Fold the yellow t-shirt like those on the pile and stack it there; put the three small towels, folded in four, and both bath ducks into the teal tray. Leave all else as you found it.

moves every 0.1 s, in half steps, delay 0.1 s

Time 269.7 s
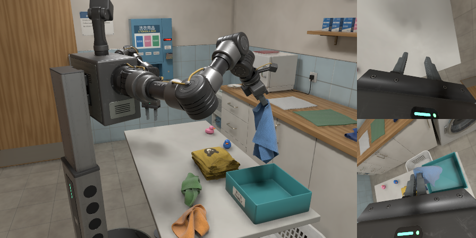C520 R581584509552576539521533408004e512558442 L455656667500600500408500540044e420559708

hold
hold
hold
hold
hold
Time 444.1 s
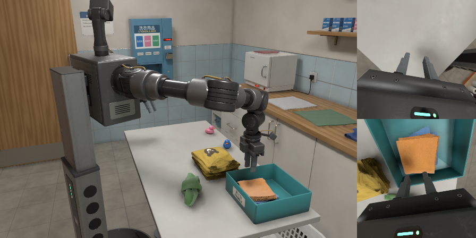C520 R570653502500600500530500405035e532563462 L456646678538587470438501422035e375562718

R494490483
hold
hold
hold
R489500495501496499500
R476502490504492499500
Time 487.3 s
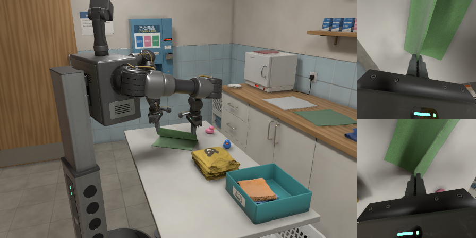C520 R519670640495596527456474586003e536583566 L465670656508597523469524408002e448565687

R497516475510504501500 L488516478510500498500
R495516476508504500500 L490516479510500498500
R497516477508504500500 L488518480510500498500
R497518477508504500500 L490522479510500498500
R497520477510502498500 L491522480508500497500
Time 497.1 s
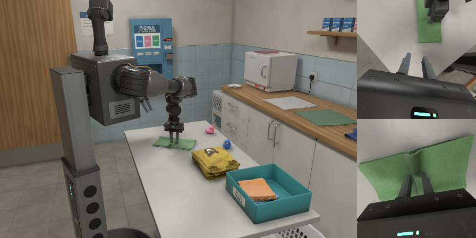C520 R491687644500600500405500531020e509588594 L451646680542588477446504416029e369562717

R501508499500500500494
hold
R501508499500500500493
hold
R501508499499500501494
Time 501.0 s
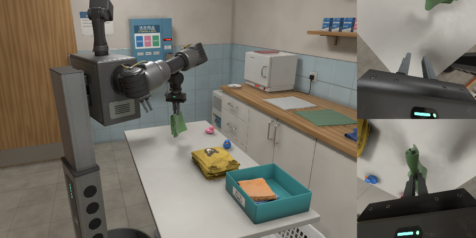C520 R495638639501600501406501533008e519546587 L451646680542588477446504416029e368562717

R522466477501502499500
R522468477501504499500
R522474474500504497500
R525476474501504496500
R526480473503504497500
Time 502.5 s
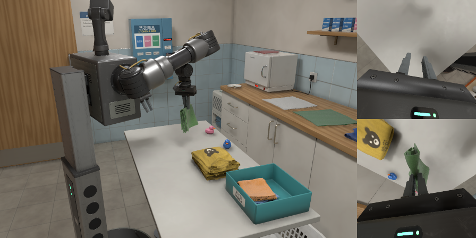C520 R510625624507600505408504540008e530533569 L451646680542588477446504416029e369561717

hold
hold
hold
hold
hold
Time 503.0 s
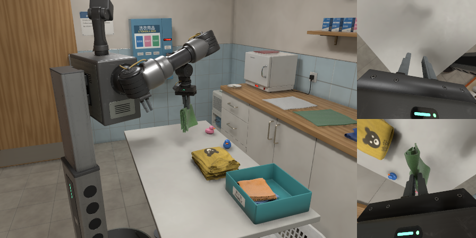C520 R510625624507600505408504540008e530533569 L451646680542588477446504416029e369561717

hold
hold
hold
hold
hold
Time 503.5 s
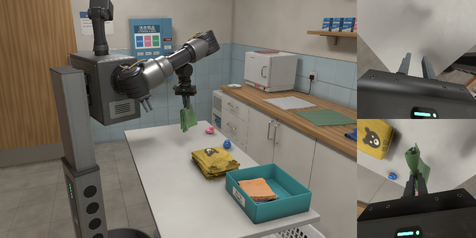C520 R510625624507600505408504540008e530533569 L451646680542588477446504416029e369561717

hold
hold
hold
hold
hold
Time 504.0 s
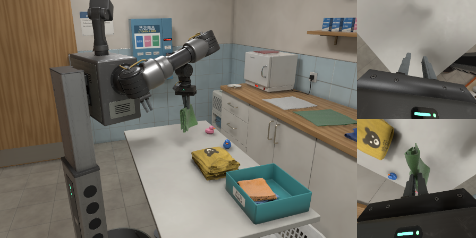C520 R510625624507600505408504540008e530533569 L451646680542588477446504416029e369561717

hold
hold
hold
hold
hold
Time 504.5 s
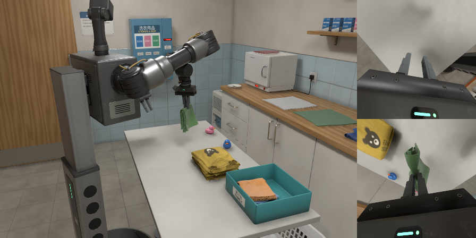C520 R510625624507600505408504540008e530533569 L451646680542588477446504416029e369561717

hold
hold
hold
R506498494
R511498489501502499500
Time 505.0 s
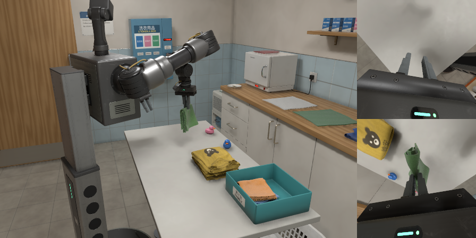C520 R510625624507600505408504540008e530533569 L451646680542588477446504416029e369561717

R517496483501504499500
R520496480501506499500
R527494476503506497500
R531494471503506497500
R533492466504508496500
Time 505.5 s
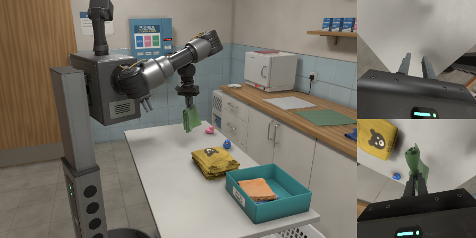C520 R514624619509599507410505543008e533532565 L451646680542588477446504416029e369561717

R536492463504508496500
R542492457504510496500e522488446
R545492454504510496500
R547492448506512494500
R550492446506512494500
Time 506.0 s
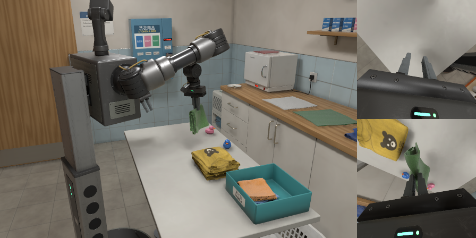C520 R524622610513599510413506550008e538531553 L451646680542588477446504416029e369562717

R553494437506512494500
R554494436504512496500
R554496433504514496500
R553496434503514497500e516500421
R554498433503514497500e512500419
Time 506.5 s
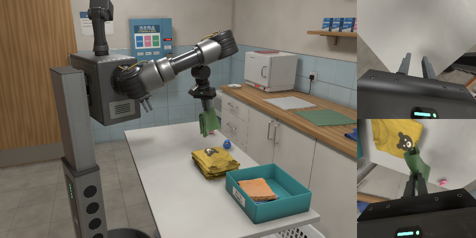C520 R537621594518598512419507559008e544531535 L451646680542588477446504416029e368562717

R556496434503514497500
R554498433503516497500
R553496431503516497500
R553498429503514497500
R550498431501514496500
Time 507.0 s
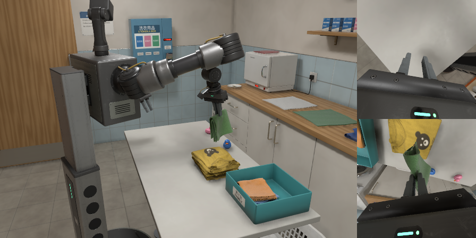C520 R550620578521597512427507568008e546533515 L451646680542588477446504416029e368562717

R547498429501514496500e493506427
R544498429501514499500
R541498426501514499500
R536498426503514497500
R531500422500516497500
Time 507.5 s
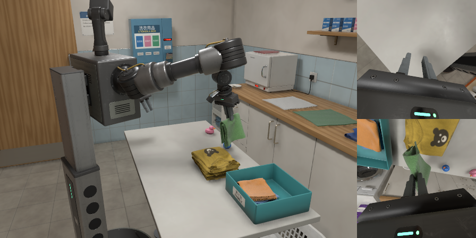C520 R561620561524596511435507576008e544536497 L451646680542588477446504416029e369562717

R529500419497516500500
R526500419496516501500
R524500418494516503500e479510444
R524502418493516502500
R524500418493514502500
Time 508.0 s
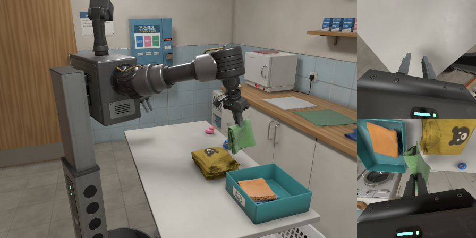C520 R567620541525597506445509583008e540540480 L451646680542588477446504416029e369562717

R524502418494514503500
R526502416494516503500
R524504418494516503500
R524504418493516502500e478508462
R523504419493514502500e478498468
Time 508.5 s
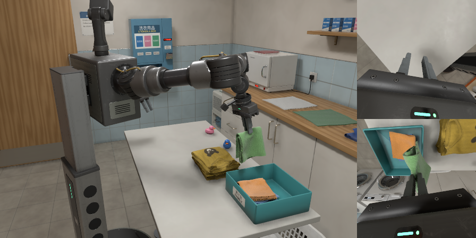C520 R573621521523597499456511589008e535545469 L451646680542588477446504416029e368562717

R523502422493514502500e480494472
R520502428494514503500e483496478
R519506435494514503500e487496485
R519508440494510503500e490500487
R519508446494508503500e494502492
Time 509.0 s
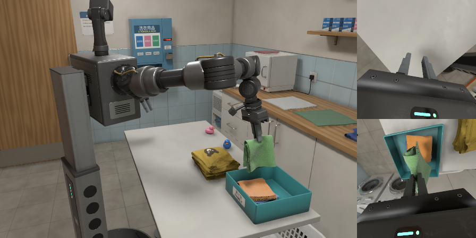C520 R578622503520598492465515593008e530545462 L451646680542588477446504416029e369562717

R516510452494508503500e497504494
R514512457494508503500e499506496
R511512463494506503500e500502500
R508510469496504501500
R508506477496504501500
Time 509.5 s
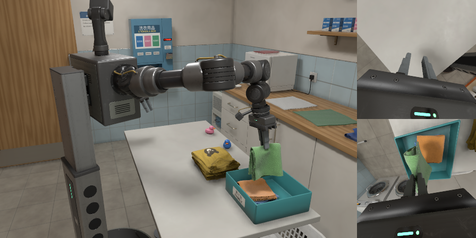C520 R581625492516598487470517594008e529546460 L451646680542588477446504416029e369562717

R507504482
R504502490
R500502494
hold
hold
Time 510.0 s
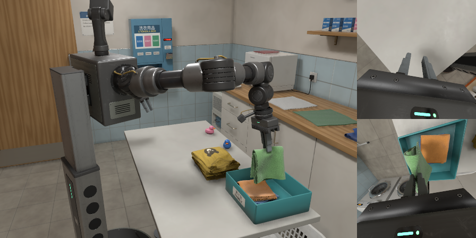C520 R582625489516598486471519594008e529546460 L451646680542588477446504416029e369562717

hold
hold
hold
hold
hold
R501502499
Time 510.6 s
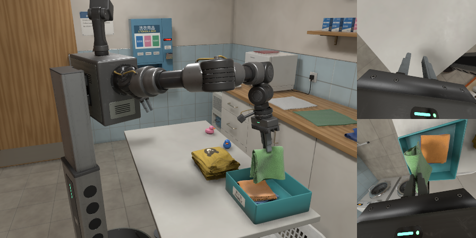C520 R582625489516598486471519594008e529547460 L451646680542588477446504416029e369562717

R501506496497502500500
R503512494
R503514491496502501500
R504518490
R505522489496500501500
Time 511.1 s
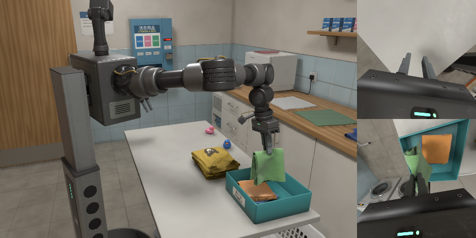C520 R583627488515598484471520594007e529547461 L451646680542588477446504416029e369562717

R505528486494500503500e507518504
R507528484494500503500e510522507
R507530482494502503500e511524508
R508530483492502503500e512510514
R507530482490502504500
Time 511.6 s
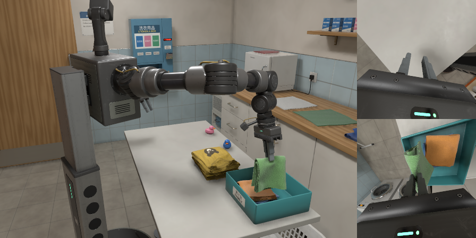C520 R584634485513597480471523593007e531550462 L451646680542588477446504416029e369561717

R508530483490500504500
R507530484492502506500
R507530484492502506500e519512527
R507530484490502504500e519514527
R507532484490500504500e516514524
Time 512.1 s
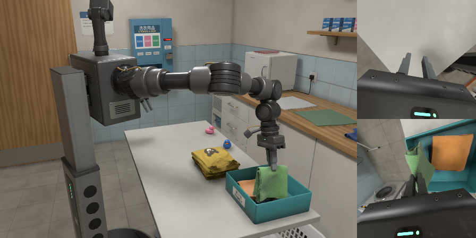C520 R586641481508596473471528591007e536552468 L451646680542588477446504416029e368562717

R507532487e513514518
R506532491496500501500e510522513
R500530500496500501500e507520510
R496530510494500500500e510520515
R493522521496500499500e512512520
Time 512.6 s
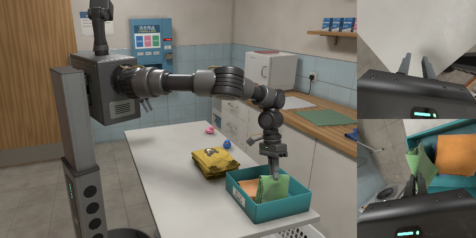C520 R587649478505595468470532590007e539556472 L451646680542588477446504416029e369561717

R490516527494500497500
R489510531
R488508533496500499500
R489506534496500499500
R489508534
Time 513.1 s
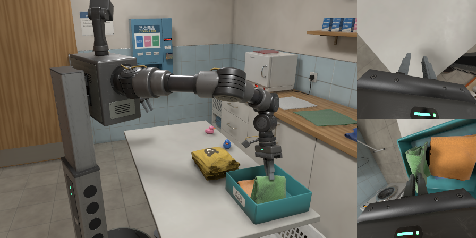C520 R585653484506593464471536589007e541558477 L451646680542588477446504416029e369562717

R488506533
R488506533
R488506533
R489508534
R491508533
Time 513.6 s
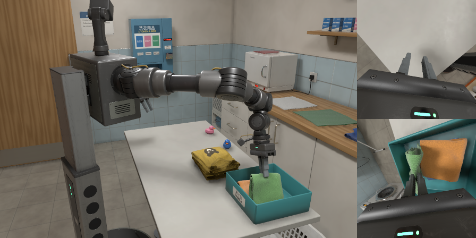C520 R583655492507593463471537588007e543559482 L451646680542588477446504416029e369562717

R491508533
R489512531501500501500
R489514531
R488516530504500501500
R489518531504500501500e506502517
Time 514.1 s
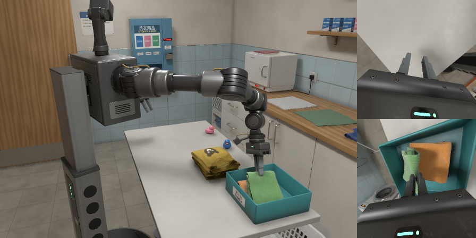C520 R580658500506593464471537588007e545560487 L451646680542588477446504416029e369562717

R491520530504500501500
R492520528504500501500
R490522527504500501500
R490524527506500503500
R490526527507500501500
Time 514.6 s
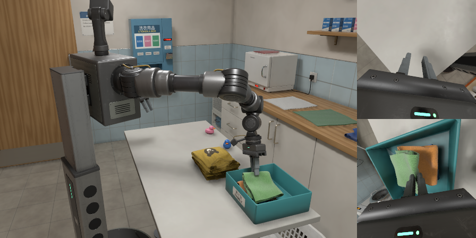C520 R578663507505594467470533590007e547562491 L451646680542588477446504416029e369562717

R490526524507502501500
R492526520507500501500
R495524517509500503500
R496520513
R497518511506500503500
